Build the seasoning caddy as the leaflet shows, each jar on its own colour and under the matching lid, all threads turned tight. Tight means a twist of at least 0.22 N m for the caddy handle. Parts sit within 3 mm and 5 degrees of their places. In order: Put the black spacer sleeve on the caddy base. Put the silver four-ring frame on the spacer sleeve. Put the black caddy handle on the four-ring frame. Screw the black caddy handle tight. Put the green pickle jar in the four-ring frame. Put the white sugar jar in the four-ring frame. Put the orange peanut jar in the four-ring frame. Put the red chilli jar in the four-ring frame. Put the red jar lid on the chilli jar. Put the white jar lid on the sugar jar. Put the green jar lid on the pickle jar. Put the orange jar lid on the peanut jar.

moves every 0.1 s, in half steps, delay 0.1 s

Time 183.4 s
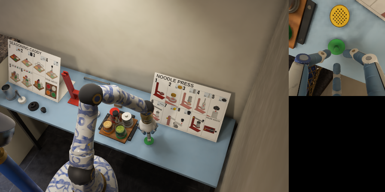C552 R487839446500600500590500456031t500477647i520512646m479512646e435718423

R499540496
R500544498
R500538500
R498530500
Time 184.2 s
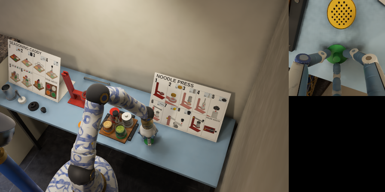C552 R487851445500600500590500456031t500477647i520512646m479512646e440724428

Rt500503500i498499500m502499500
Rt500505500i493496500m507496500
Rt500505500i496498500m506497500
Rt500505500i496498500m504498500
Rt500505500i496498500m504498500
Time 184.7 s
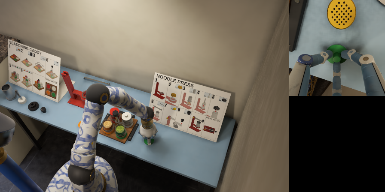C552 R487851445500600500590500456020t500482647i516509646m485509646e440724428

Rt500503499i496497499m503498499
Rt500502500i499499500m501499500
Rt500502499i498499499m502499499
Rt500505498i494497497m506497497
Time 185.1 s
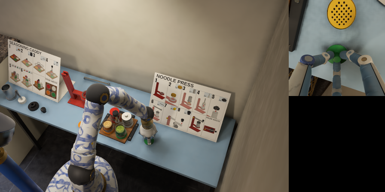C552 R487851445500600500590500456015t500485647i514508647m486508646e440724428

Rt500508496i490495495m510495495
Ri491495495m509495495
hold
hold
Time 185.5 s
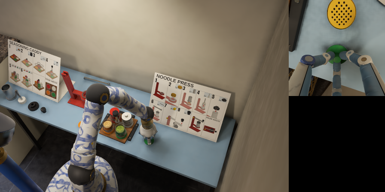C552 R487851445500600500590500456013t500486646i513508646m487507646e440724428

R500478500i492495496m508495496
R500452500500496500500
R496436499500476500500
R492430500498454500500
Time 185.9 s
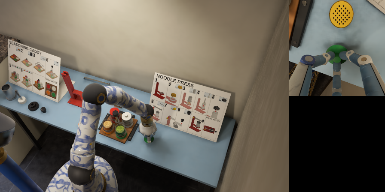C552 R487842445500600500593500463013t500486646i513508646m487507646e436719423

R485434503498442500500
R479446501500436502500
R473458502500434502500
R466468504498436500500
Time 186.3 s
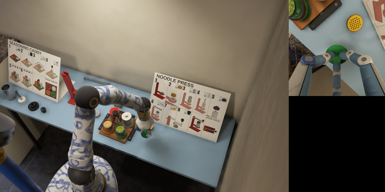C552 R482829445500600500599500510013t500486646i513508646m487507646e432711413

R458478504498436500500
R456486504500434502500
R456490504500434502500
R455492506500434500500
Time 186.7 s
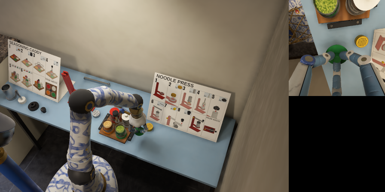C552 R472826446500600500582500558013t500486646i513508646m487507646e429707406

R453494509500436500500
R452494511500436502500
R454494514500434502500
R453496518500434500500
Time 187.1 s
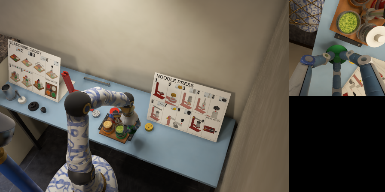C552 R462824449500600500543500590013t500486646i513508646m487507646e427705402

R449496525500436500500
R448498531500438500500
R452508528500454502500
R462516522500472502500
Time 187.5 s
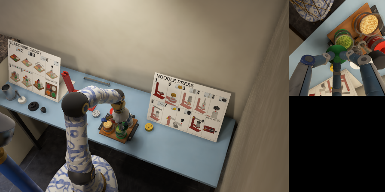C552 R451825454500600500499500600013t500486646i513508646m487507646e425705403

R478512513500486500500
hold
hold
hold
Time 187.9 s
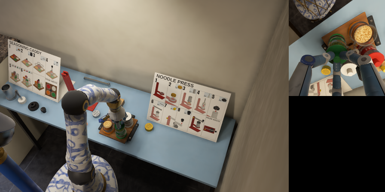C552 R448826456500600500493500600013t500486646i513508646m487507646e425706405

R500502500
R498506500
R496510499
R498510500
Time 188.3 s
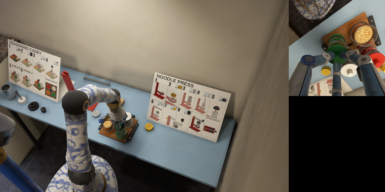C552 R448828456500600500493500600013t500486646i513508646m487507646e425706406

R500510500
R500510500
R500510500
R500510500
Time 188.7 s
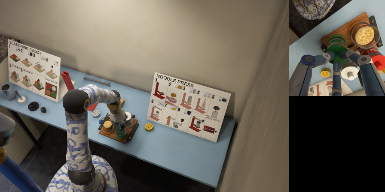C552 R448830456500600500493500600013t500486646i513508646m487507646e425707407

R500510500
R500510500
R500508500
R500498500
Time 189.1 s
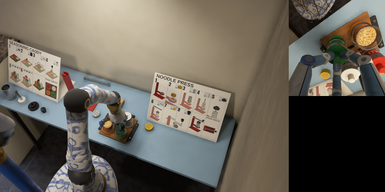C552 R448832456500600500493500600012t500486646i513507646m488507646e425707408

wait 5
Rt500503499i495497498m505498498
Rt500501500i499500500m501500500
Rt500499500i501500500m499500500
Rt500498500i501501500m499501500
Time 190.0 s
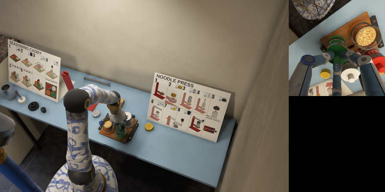C552 R448831456500600500493500600016t500484646i514508646m486508646e425707408

Ri502501500m498501500
Rt500497500i502501500m498501500
Rt500494500i506503500m494503500
Rt500494500
Rt500495500
Rm498502500
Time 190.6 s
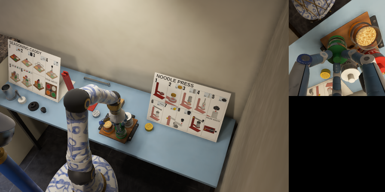C552 R448831456500600500493500600027t500478646i519511646m481511646e425707408

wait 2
R500498500
hold
R500496500
hold
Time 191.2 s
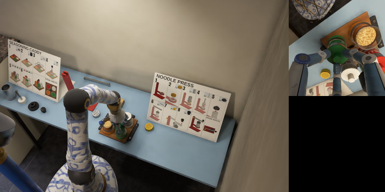C552 R448831456500600500493500600031t500477646i520512646m480512646e425707408

hold
hold
R499480498
R491460496
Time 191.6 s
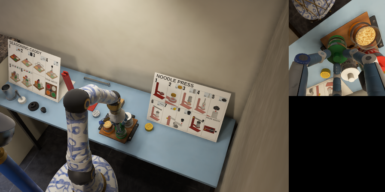C552 R448829456500600500493500600031t500477646i520512646m480512646e425706406

R462458487
R431468478
R413488476
R405510478
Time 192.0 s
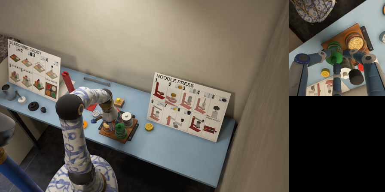C552 R434822452500600500493500600031t500477646i520512646m480512646e420702396

R401520491
R401522503
R403524518
R406524533
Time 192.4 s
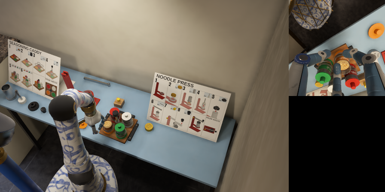C552 R413827452501600499493501600031t500477646i520512646m480512646e414703400

R414524552
R423524564
R435524575
R447526578501500502500
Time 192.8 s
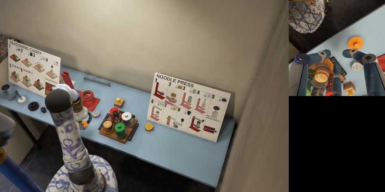C552 R395833466501600499493501600031t500477646i520512646m480512646e406710413

R463530561
R481532539
R491520521
hold
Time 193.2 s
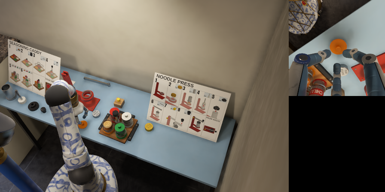C552 R390838475500600499493501600031t500477646i520512646m480512646e402716422

hold
hold
R504520501
R505540503
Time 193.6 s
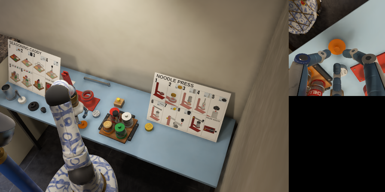C552 R390840475500600500493500600031t500477646i520512646m480512646e402717423

R503544503
R500538500
R500530498
R500522498
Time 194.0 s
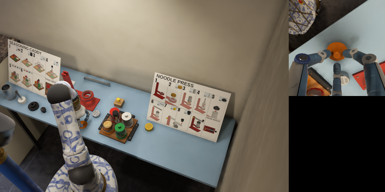C552 R390849476500600500493501600031t500477646i520512646m480512646e401722428

R500512500
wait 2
Rt500502500i498499500m501499500
Rt500507500i496498500m506496500
Rt500509500m508495500
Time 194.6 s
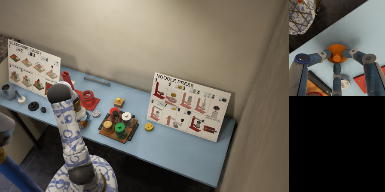C552 R390850476500600500493500600029t500477646i520511646m480512646e401723429

Rt500504500i496498500m503498500
Rt500504500i496498500m504498500
Ri496498500
Rt500501500i499499500m501499500
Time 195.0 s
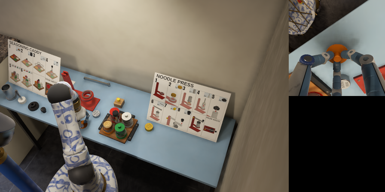C552 R390850476500600500493500600017t500484646i515509646m486508646e401723429

Rt500503498i495497497m505497497
Rt500504498i494496497m506496497
Rt500505498
hold
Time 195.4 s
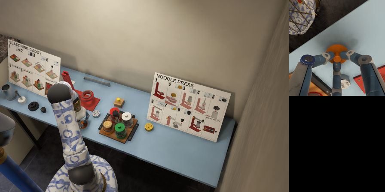C552 R390850476500600500493500600013t500486646i514508646m488507646e401723429

Rt500505498m506497497
Ri494496497
hold
R500496500t500505498
R500476500i493496497m506497497
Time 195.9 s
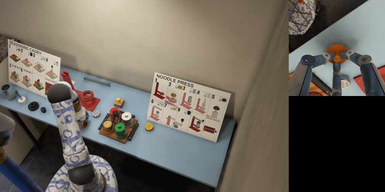C552 R390850476500600500493500600013t500486646i514508646m488507646e401722429

R502452499
R511428496500492500500t500506498m507496497
R526412496500480500500t500506497i493495496
R550416489500470500500i492495495m508496496
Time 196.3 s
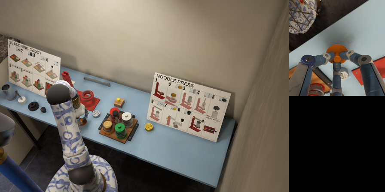C552 R392838475500600500489500599013t500486646i513508646m488507646e405714420

R574434481498466500500t500506497
R592458476498462500500i492495496
R602476477500462500500
R604488475499464498500
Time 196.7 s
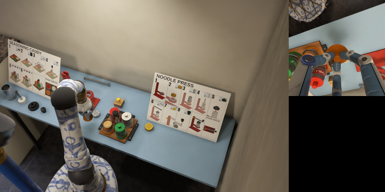C552 R409825471499600500462499593013t500486646i513508646m488507646e416708410

R599494474499470498500
R577504479498480500500
R553512486498490500500
R526510494
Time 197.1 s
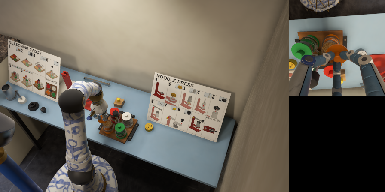C552 R428825466499600500445500583013t500486646i513508646m488507646e423707408

R508502500500500498500
R500500500
hold
hold
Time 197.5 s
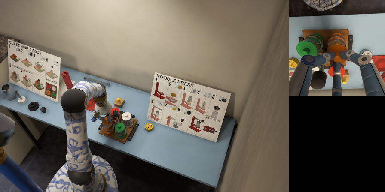C552 R430826466500600500444500583013t500486646i513508646m488507646e423707408

R500504500
R500508498
R502510499
R502510499
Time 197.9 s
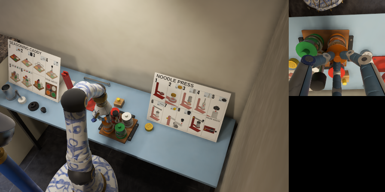C552 R430827465500600500444500583013t500486646i513508646m488507646e423707409

R500510500
R500512500
R500512500
R500510500
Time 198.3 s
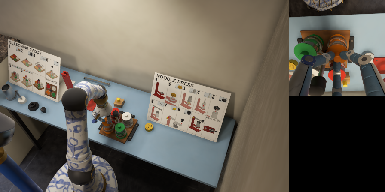C552 R430830465500600500444500583013t500486646i513508646m488507646e423708411

R500510500
R500510500
R500498500
R500498500
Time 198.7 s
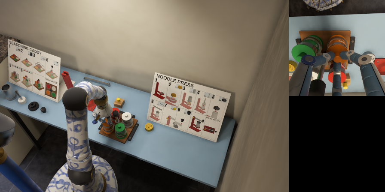C552 R430831465500600500444500583012t500486646i513508646m488507645e424708411

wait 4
Rt500505498i494496497m505497498
Rt500501499i498499499m502499499
Rt500499500i501500500m499500500
Rt500498500i501501500m499501500
Rt500498500i502501500m498501500
Rt500498500i502501500m498501500
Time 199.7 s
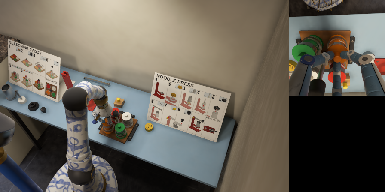C552 R430831465500600500444500583017t500484646i515509646m486508646e424709411

Rt500494500i506503500m494503500
Rt500493500i505503500m494503500
hold
Rt500497501m497502501
hold
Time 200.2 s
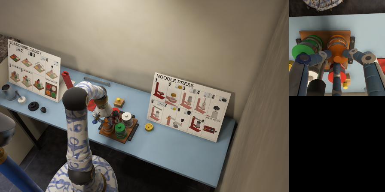C552 R430831465500600500444500583030t500477646i520512646m480511646e424709411

hold
R500498500
R500496500
hold
R500498500
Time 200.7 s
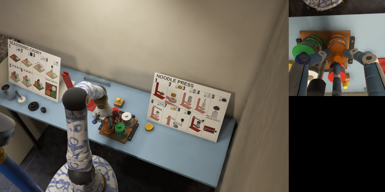C552 R430831465500600500444500583031t500476647i521512646m480512647e423708411

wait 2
R500478500
R502454500
R508430502
R514412503
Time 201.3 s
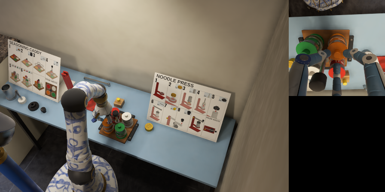C552 R430824465500600500444500583031t500476647i521512646m480512647e423705405

R524406504
R532404505
R537406509
R539414509
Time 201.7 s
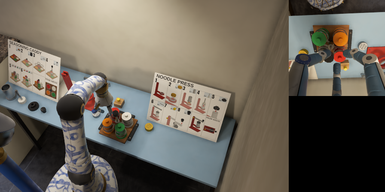C552 R436802467500600500444500583031t500476647i521512646m480512647e422702395

R534430506
R526450504
R514474503
hold
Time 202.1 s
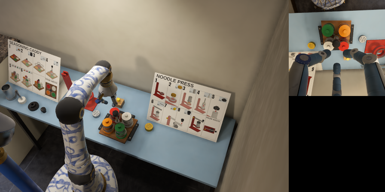C552 R442789468499600500444500583031t500476647i521512646m480512647e423701393

R500500500
hold
hold
hold
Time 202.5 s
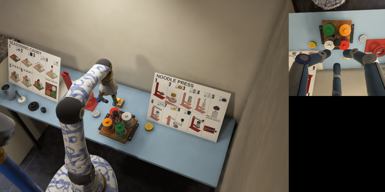C552 R442789468500600500444500583031t500476647i521512646m480512647e423701393

hold
hold
hold
hold
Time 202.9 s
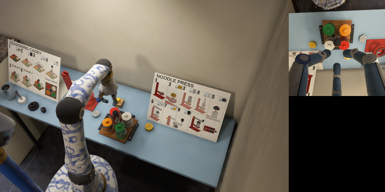C552 R442789468500600500444500583031t500476647i521512646m480512647e423702393

done
